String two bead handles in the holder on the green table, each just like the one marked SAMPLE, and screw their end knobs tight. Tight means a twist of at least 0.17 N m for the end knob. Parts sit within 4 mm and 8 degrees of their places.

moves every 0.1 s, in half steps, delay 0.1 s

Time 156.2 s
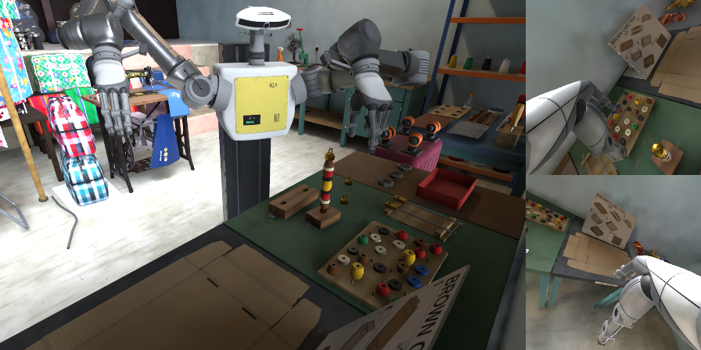C526 R416555436500600500535500406104t509490633i525612635m507613635r489613631e379483538 L560558423495600502472497596054t511497634i517401636m506453580r489456571e619530509

L551546522504530524500t502489500i500510499
L551546522506530525500t502489500i500509500
L551548522506530525500t502491500i500510500
L552548521506532525500t501492500i499510500
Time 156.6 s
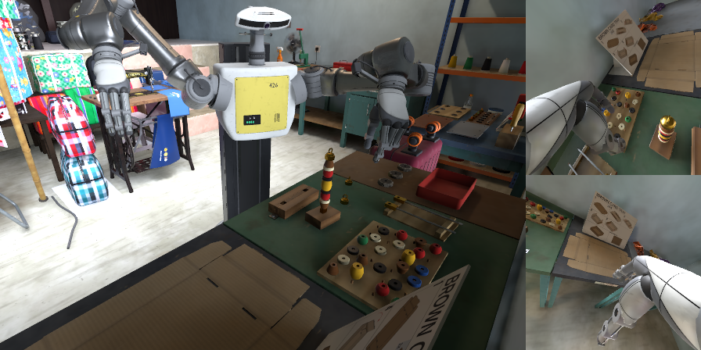C526 R417555436500600500535500406104t509490633i525612635m507613635r489613631e378483538 L569567427481598508493491599035t513485634i517414635m506453580r489456571e630540519

L550550520504532524500t501493500i500505500
L550550520504530524500t500503500
L550550521506530525500t500496499i501509498m500500499r500500499
L550548521507530523500t500501500i500501500m501500500r500501500
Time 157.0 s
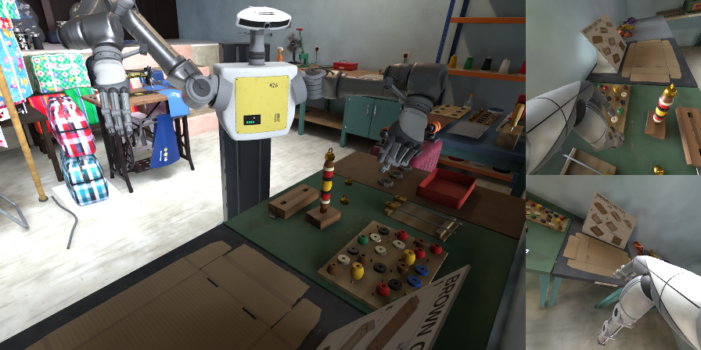C526 R417555436500600500535500406104t509490633i525612635m507613635r489613631e378483538 L579577431467593517518488598021t514475634i516423636m506453580r489456571e636550527

L549548519507530523500t500496500i499501500m500500501
L549550519507532523500t500493499i500505499m500500499r500500499
L546550520506532525500t500501500i499500500m499500500r500499500
L546552520505532522500t499500500i500501500
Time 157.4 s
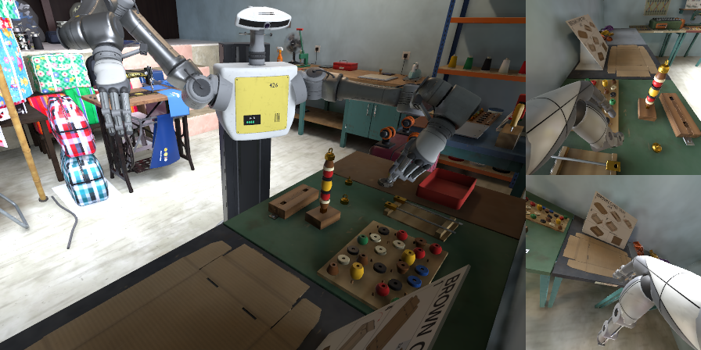C526 R417555436500600500535500406104t509490633i525612635m507613635r489613631e379483538 L590589436456584531543489590018t515474634i516426635m507453580r489457571e636560528

L544554519505530522500i500496501m500500501r500500501
L539554516506530520500
L530552512507528519500
L521542508506524516500
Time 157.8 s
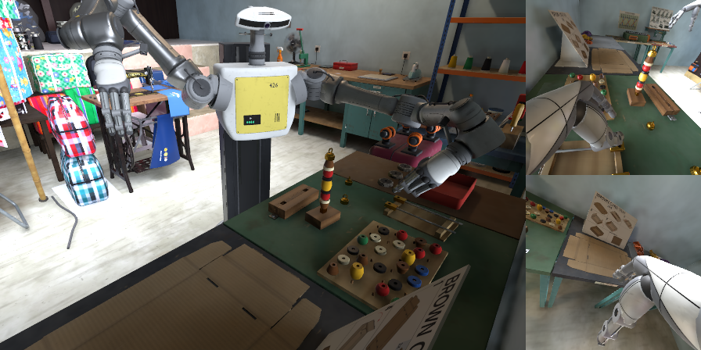C526 R417555436500600500535500406104t509490633i525612635m507613635r489613631e379483538 L598598440451576542560495580018t515474634i517426635m507453580r489456571e632568523

L513530506504516511500
L506516505502510505500
L502506505
hold
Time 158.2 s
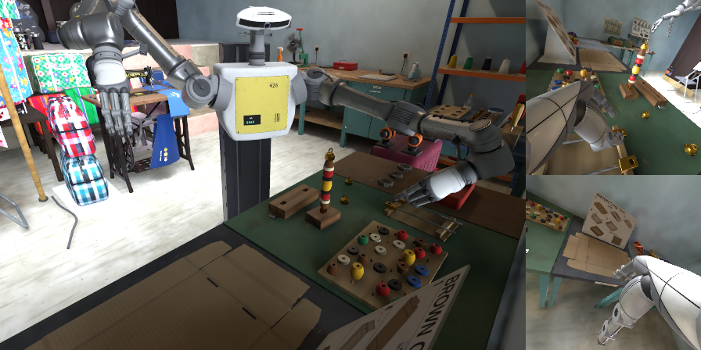C526 R417555435500600500535500406104t509490633i525612635m507613635r489613631e379483538 L602606441449569551571500570019t515474634i517425635m507453580r489456571e626571515

hold
hold
hold
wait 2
L496508503
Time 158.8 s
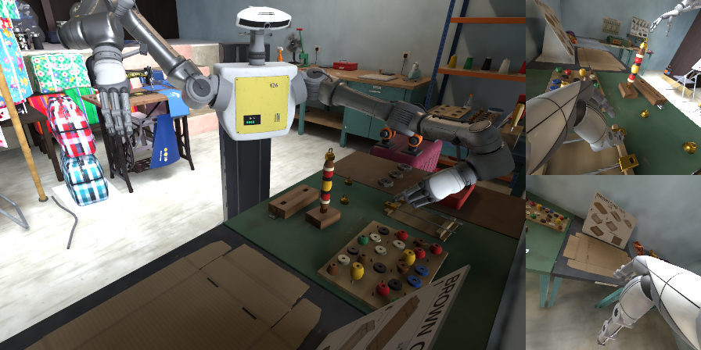C526 R417555436500600500535500406104t509490633i525612635m507613635r489613631e379483538 L602607442450569552572500569019t515474634i517425635m507453580r489456571e625571515

L495522502e494504495
L495536502
L499540502499500497500
L498538504
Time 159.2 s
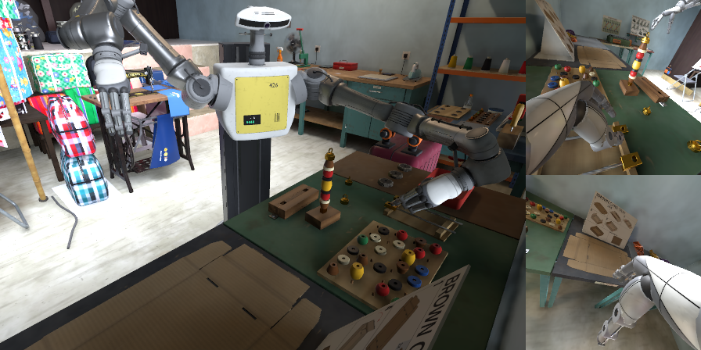C526 R417555436500600500535500406104t509490633i525612635m507613635r489613631e379483538 L601612442450569552572500569019t515474634i517425635m507453580r489456571e625572515

L498526504
L499514502500500500500
hold
hold
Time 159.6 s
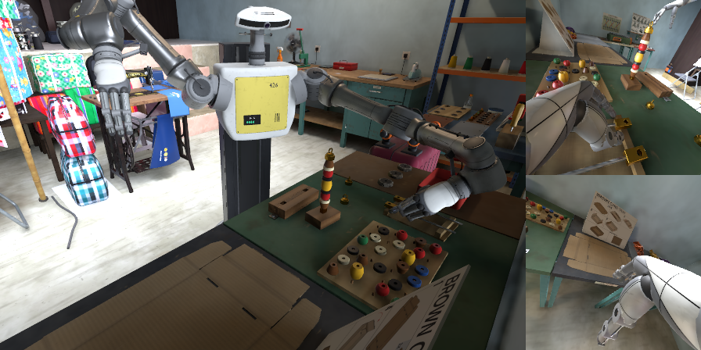C526 R417555436500600500535500406104t509490633i525612635m507613635r489613631e379483538 L601617442451570552573500569019t515474634i517425635m507453580r489456571e624575514

hold
Lt500497500i499503500
Lt501496500i500505500
Lt501496500i500505500
Lt500496500i500505500
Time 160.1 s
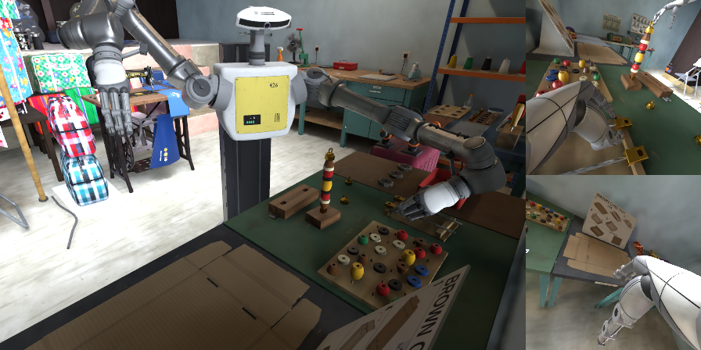C526 R417555436500600500535500406104t509490633i525612635m507613635r489613631e379483538 L601617441451570552573499569014t515471634i517428636m507453580r489456571e624575514

Li500505500
Lt500497501i500505500
Lt500497501i500506500
Lt501496500i501505500
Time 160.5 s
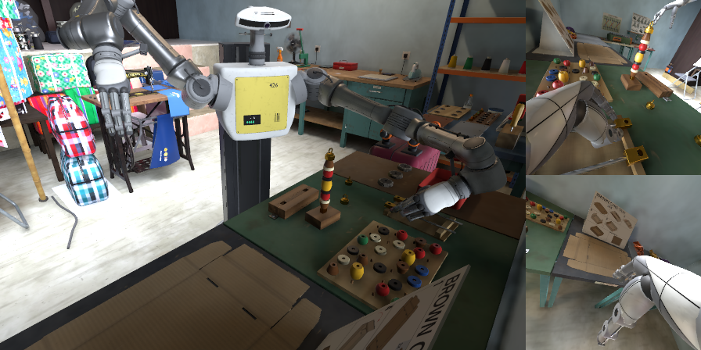C526 R417555436500600500535500406104t509490633i525612635m507613635r489613631e379483538 L601617441451570552573499569008t516468634i517434636m507453580r489456571e624575514

Lt501494500i500502500
Lt501488496i502512496m500500499r500500499
Lt502476491i504523490m500500496r500500497
Lt503468486i506532484
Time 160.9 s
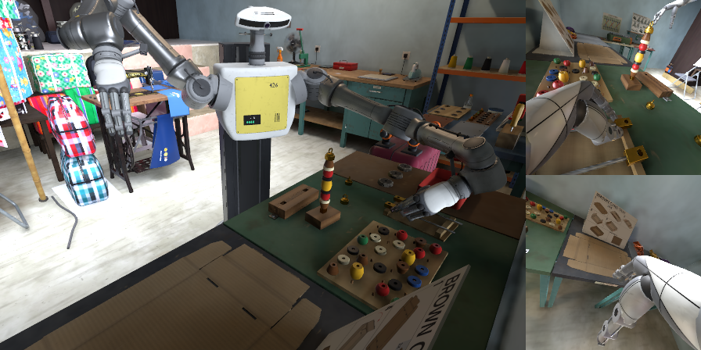C526 R417555436500600500535500406104t509490633i525612635m507613635r489613631e379483538 L601617441451570552572499569005t516466635i517435636m507453580r489456571e624575514

Lt504468486m500500496r500500497
Lt503468486i505531484m500500497r500500497
L500490504t503468486m500500497r500500497
L500480504t503469486m500500497r500500497
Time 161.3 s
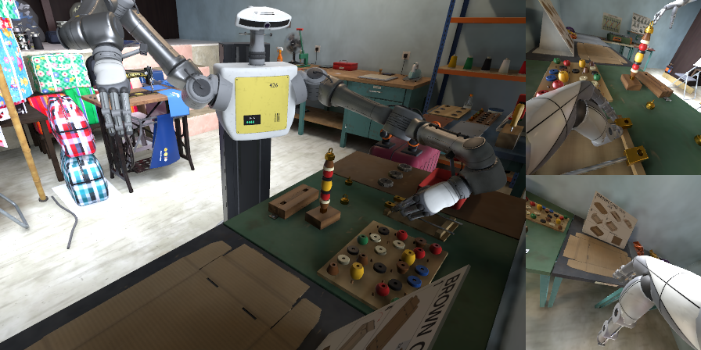C526 R417555436500600500535500406104t509490633i525612635m507613635r489613631e379483538 L601617442451570552572499569003t516464634i518437635m507453575r489456567e624575514

L499466502498500499500t503469486m500500497r500499497
L496454503497500496500t503469487m500500497r500499497
L492436503493502492500t503469487m500500497r500499497
L482416505489502486500t504469487m500500497r500499497e525458517
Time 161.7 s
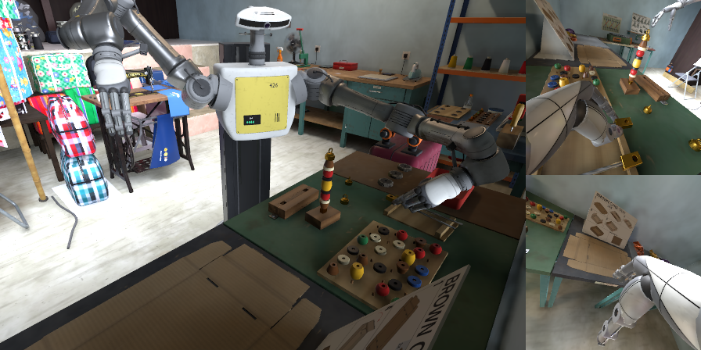C526 R417555436500600500535500406104t509490633i525612635m507613635r489613631e379483538 L601610442452571551573499569003t516464634i518437635m507453571r489455563e626573516

L469400505486502482500t504469487m500499497e527448522
L460392505484502479500t504469487r500499499e524442520
L451392505482502478500t504469487r500499499
L445394505482502478500t504469487
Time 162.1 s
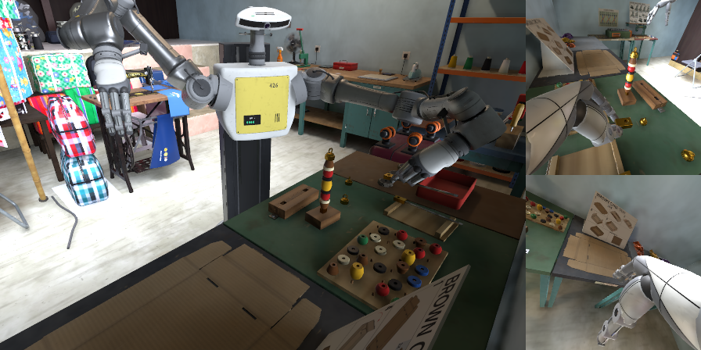C526 R417555436500600500535500406104t509490633i525612635m507613635r489613631e379483538 L595591442464582544573496568004t516464634i518437635m507452568r489454561e631563520

L438398504484502479500t504469487
L433402506484502479500t504469487
L426408507483502481500t504469487
L420416506483502481500t504469487e485442484
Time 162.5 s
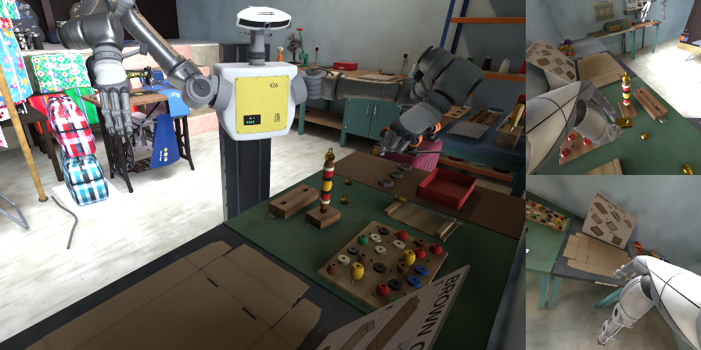C526 R417555436500600500535500406104t509490633i525612635m507613635r489613631e379483538 L582571442479592534573492567004t516464634i518437635m507452568r489454560e632551521

L411428506484502479500t504469487
L400440505482502478500t504469487
L391462506482502478500t504469487
L386486506482502478500t504469487
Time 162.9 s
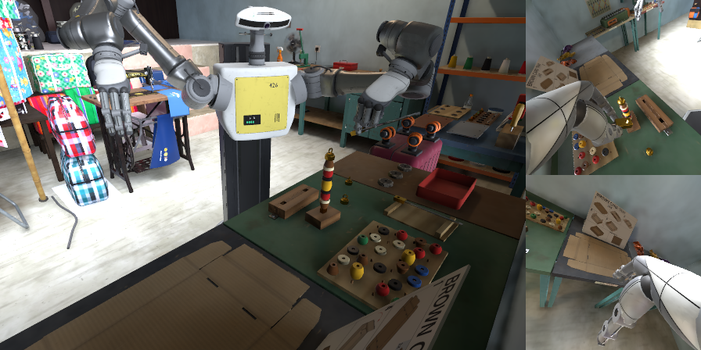C526 R417555436500600500535500406104t509490633i525612635m507613635r489613631e379483538 L563557442494597522573489567004t516464634i518437635m507452568r489454560e628540517

L388514506482502478500t504469487
L395538507482502478500t504469487
L405558508484502479500t504469487
L414574508483504481500t505469487
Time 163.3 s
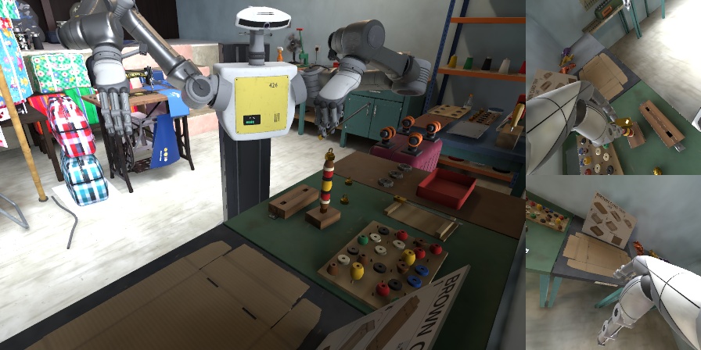C526 R417555436500600500535500406104t509490633i525612635m507613635r489613631e379483538 L541562442511599510572485568004t516464634i518437635m507452568r489454560e620536508

L424584506481504480500t505469487
L432592507482502478500t505469487
L439596506482502478500t505469487
L444600506482502478500t505469487e452540462
